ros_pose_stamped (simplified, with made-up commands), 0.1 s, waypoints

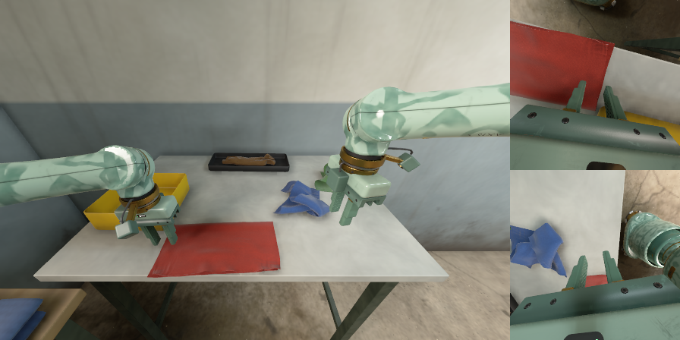R 498 -190 962, 1 0 -100, -98 -18 -1, 30. L 499 227 872, 0 -7 -100, -1 100 -7, 34. Base. Head 0 32. Camera 226 0 1242, 85 0 -52, 0 -100 0
right_pose: {position: {x: 0.4982, y: -0.1895, z: 0.9622}, orientation: {x: -0.768, y: 0.641, z: -0.003, w: 0.002}}
right_gripper: {position: 0.0296}
left_pose: {position: {x: 0.4989, y: 0.2270, z: 0.8719}, orientation: {x: 0.005, y: -0.999, z: 0.034, w: 0.002}}
left_gripper: {position: 0.0339}
base: {forward: 0.0000, left: 0.0000, turn_left: 0.000}
head: {pan: 0.000, tilt: 0.551}

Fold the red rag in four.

right_pose: {position: {x: 0.4981, y: -0.1898, z: 0.9626}, orientation: {x: -0.768, y: 0.641, z: -0.003, w: 0.002}}
left_pose: {position: {x: 0.4940, y: 0.2279, z: 0.8656}, orientation: {x: 0.002, y: -1.000, z: 0.031, w: 0.002}}
base: {forward: 0.0000, left: 0.0001, turn_left: 0.000}
head: {pan: -0.002, tilt: 0.551}
